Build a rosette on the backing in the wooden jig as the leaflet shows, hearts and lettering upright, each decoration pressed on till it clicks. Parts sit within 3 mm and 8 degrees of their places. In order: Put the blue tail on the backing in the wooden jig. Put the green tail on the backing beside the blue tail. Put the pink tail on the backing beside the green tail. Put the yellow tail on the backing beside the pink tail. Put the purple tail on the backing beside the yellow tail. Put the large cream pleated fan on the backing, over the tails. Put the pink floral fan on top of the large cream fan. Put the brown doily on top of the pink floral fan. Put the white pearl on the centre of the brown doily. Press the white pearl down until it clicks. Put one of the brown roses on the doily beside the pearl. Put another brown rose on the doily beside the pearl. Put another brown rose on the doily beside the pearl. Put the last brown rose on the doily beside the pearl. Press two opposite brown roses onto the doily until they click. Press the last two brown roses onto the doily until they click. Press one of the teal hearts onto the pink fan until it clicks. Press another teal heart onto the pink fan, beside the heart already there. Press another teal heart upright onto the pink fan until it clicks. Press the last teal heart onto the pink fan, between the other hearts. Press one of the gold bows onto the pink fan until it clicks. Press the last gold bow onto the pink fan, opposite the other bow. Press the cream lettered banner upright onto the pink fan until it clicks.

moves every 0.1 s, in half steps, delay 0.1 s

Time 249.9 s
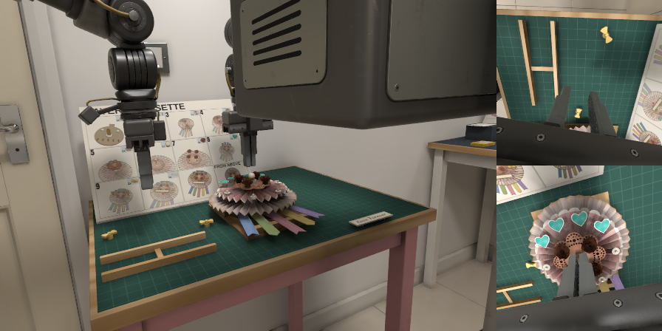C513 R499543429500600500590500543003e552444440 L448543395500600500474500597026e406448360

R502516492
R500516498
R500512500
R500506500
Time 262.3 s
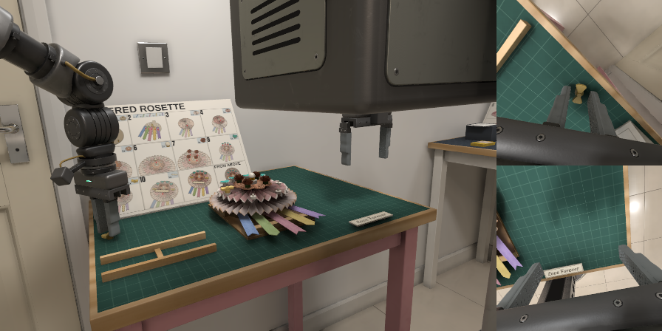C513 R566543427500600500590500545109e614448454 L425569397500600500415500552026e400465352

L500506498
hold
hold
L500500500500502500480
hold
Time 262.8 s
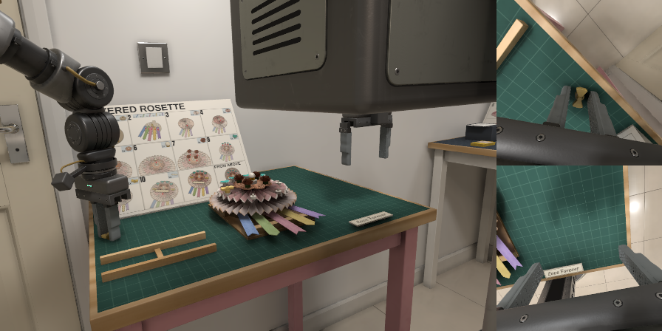C513 R567543427500600500589500545109e614448454 L425570397500600500415500552026e400467353

L500498500500500500500
hold
hold
hold
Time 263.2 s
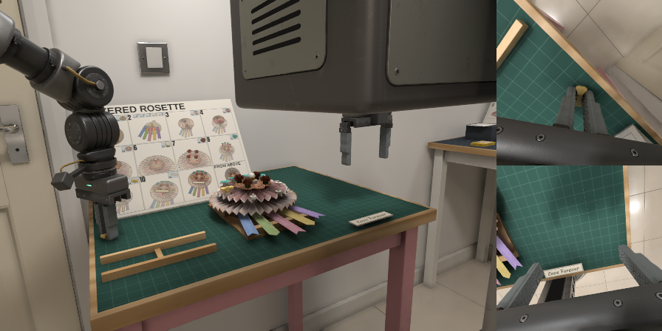C513 R567543427500600500589500545109e614448454 L425570397500600500415500553013e400467353

hold
hold
L509486504500502500500
L522468509500504500500
L553452521500510500500e517470533
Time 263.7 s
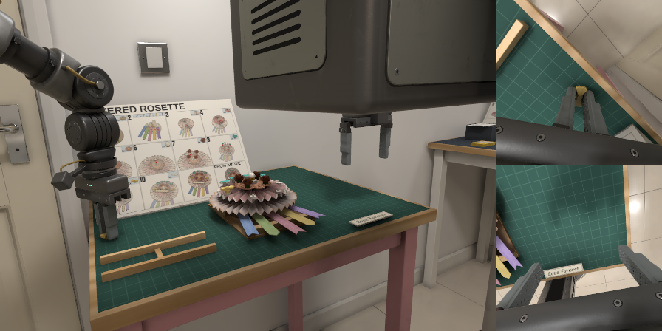C513 R566543427500600500589500545109e614449454 L425569397500600500415500553013e401466353

L581442531500514500500e530464554
L600436538500518500500e542458565
L605434541500518500500
L609434542498518500500
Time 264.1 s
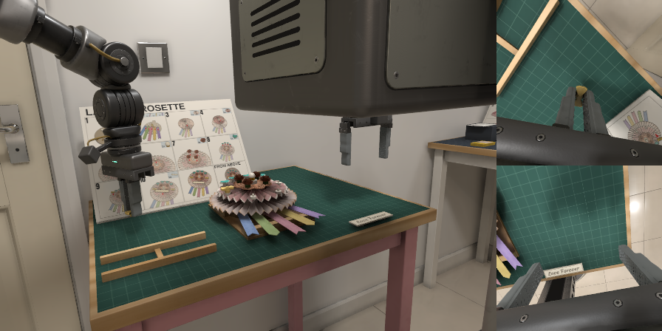C513 R567543427500600500590500545109e614449454 L439558403500600500420500560013e406459361

L608438540498518500500
L611440545500520500500e578442572
L613448545500520500500e592440573
L617464546500520500500e595458568
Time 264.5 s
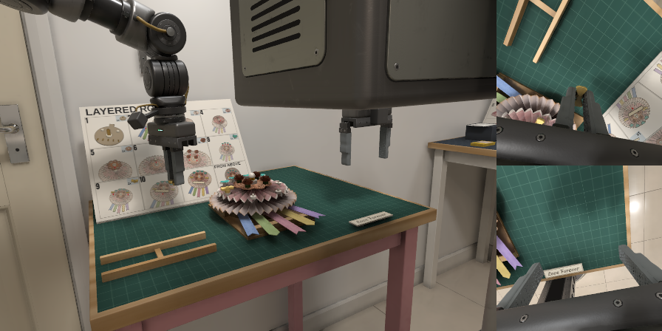C513 R566543427500600500589500545109e614448454 L461545412500600500429500570013e419451376

L620478547500522498500
L622496547500522498500
L622502547500522500500
L622508547500522500500
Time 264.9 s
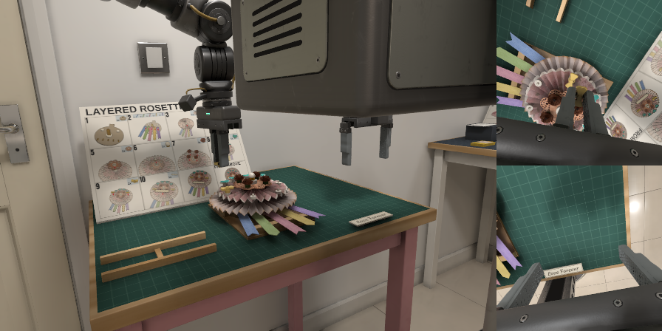C513 R567543427500600500590500545109e614449454 L486540421500600500440500580013e440446389

L621508545500520500500e618506540
L606516539502518500500
L581524531502514500500
L547532519502508499500
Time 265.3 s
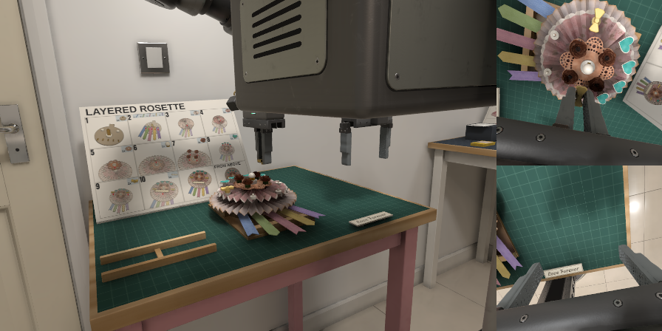C513 R567543427500600500590500545109e614449454 L510542430499600499452501588013e464448398

L517532508
hold
L498506500500500500500
hold
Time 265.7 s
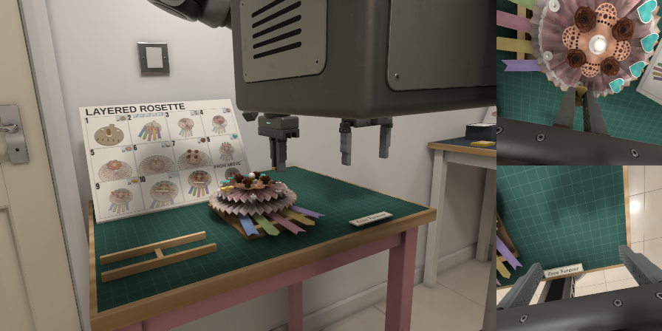C513 R566543427500600500589500545109e614449454 L516548432500600500455500590013e471453400

hold
hold
L498512500500502500500
L498522500
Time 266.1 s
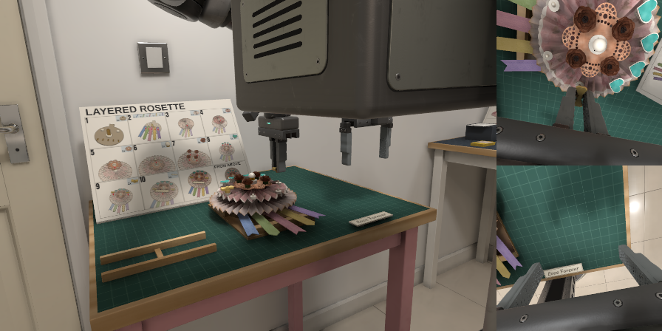C513 R567543427500600500589500545109e614449454 L516548432500600500455500590013e471453400

L500526498
L500522500
L500516500
L500514500
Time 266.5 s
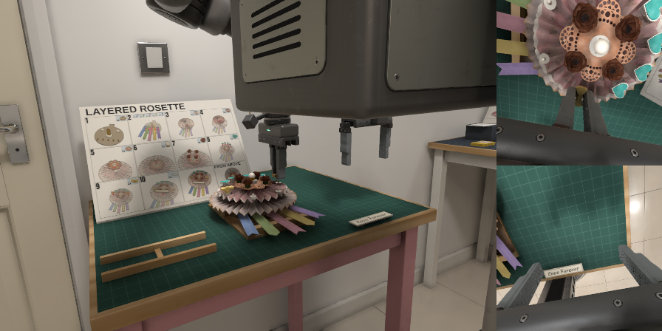C513 R567543427500600500590500545109e614449454 L516552432500600500456500590013e472456400

L500512498
L500514500
L500514500
L500514500
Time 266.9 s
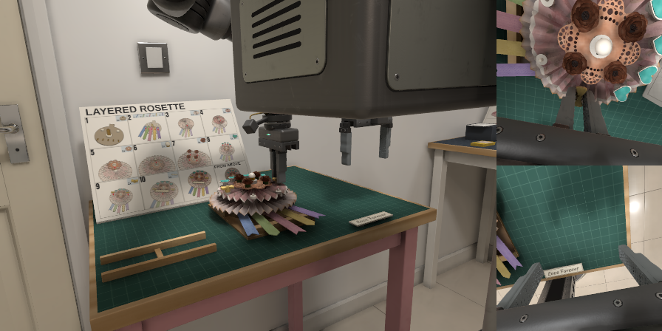C513 R567543427500600500589500545109e614449454 L516555432500600500456500590013e472458400

L498514500
hold
hold
hold
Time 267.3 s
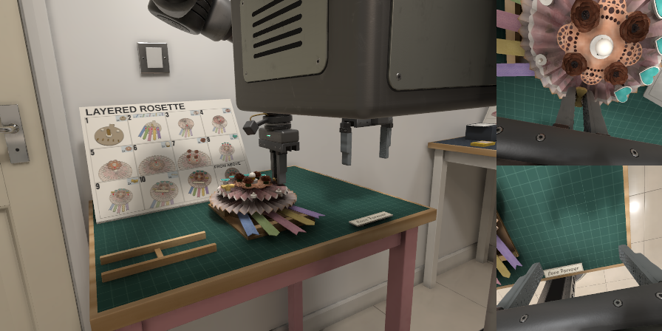C513 R567543426500600500589500545109e614449454 L516555433500600500456500590013e472458400

L498514500
hold
hold
hold
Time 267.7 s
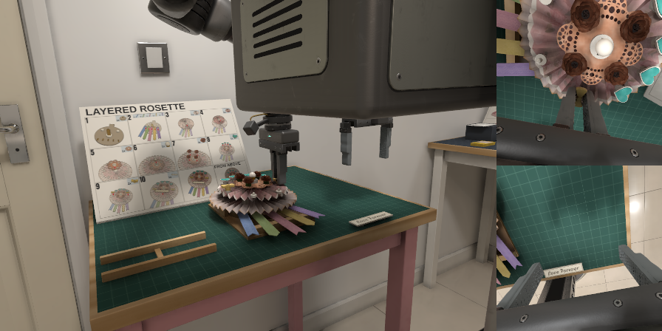C513 R567543426500600500589500545109e614449454 L516555433500600500456500590012e472458400

hold
L497504497
L495496497
hold
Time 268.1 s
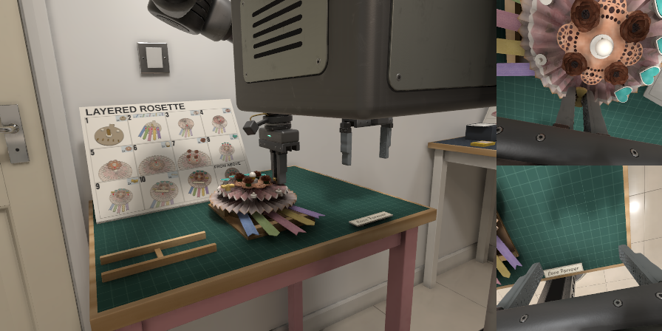C513 R567543426500600500589500545109e614449454 L516555433500600500456500590012e472458400

L497498497498500500510
L499498498
hold
hold
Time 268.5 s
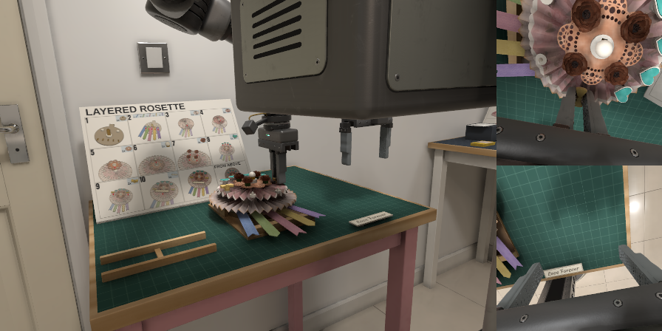C513 R567543427500600500589500545109e614449454 L516555432501600500456501590012e471458400

hold
hold
hold
hold
